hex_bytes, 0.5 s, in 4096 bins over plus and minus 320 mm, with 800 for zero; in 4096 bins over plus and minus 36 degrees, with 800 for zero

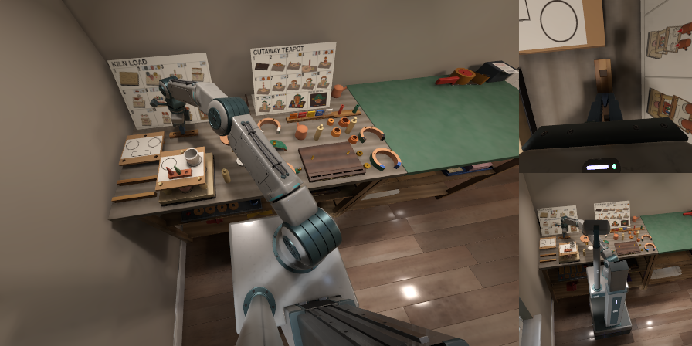R -377 622 620, -17 98 -3, -17 0 99, 10. Base. Camera 1493, 0 86 52, 100 0 0

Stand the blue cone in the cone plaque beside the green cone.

83578D674800800800F17800800800
